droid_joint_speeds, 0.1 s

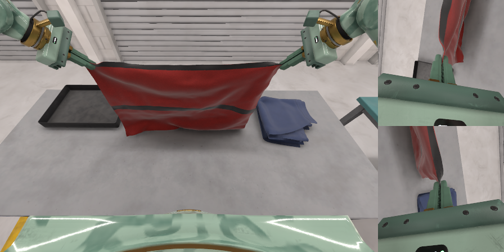R joints 65 53 -40 91 113 -105 -34, 553 -318 1213, 39 34 -86, 91 1 41, 3. L joints 79 61 -64 87 122 -86 -49, 554 326 1213, 37 -42 -83, -90 4 -43, 2. Torso joints 465. Base. Head 0 54. Camera 103 0 1493, 58 0 -81, 0 -100 0

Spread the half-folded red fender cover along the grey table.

[-0.13, 0.22, -0.05, 0.30, 0.16, -0.01, 0.20, 1.00, -0.08, 0.20, -0.04, 0.30, 0.09, -0.04, 0.16, 1.00, 0.000, 0.000, 0.000, 0.00, 0.00, 0.00]
